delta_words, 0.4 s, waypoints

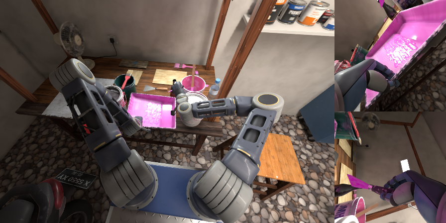R 63 587 594, 22 57 79, -53 -61 59, 10, tips 14 26 104, 18 49 105, 2 48 105, -10 45 102. L -176 789 448, -7 100 1, -2 1 -100, 4, tips 13 -29 104, 17 -45 105, 4 -46 105, -10 -45 102. Camera 862, 0 81 58, 100 0 0

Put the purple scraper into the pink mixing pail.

R right 40 up 60 away 65 tipnear 13 cw 8 tipright 4 close 10t501533483i498479490m502487493r501497498 L up 1 tipaway 0 close 4t502485494i500508497m500504499r501504498
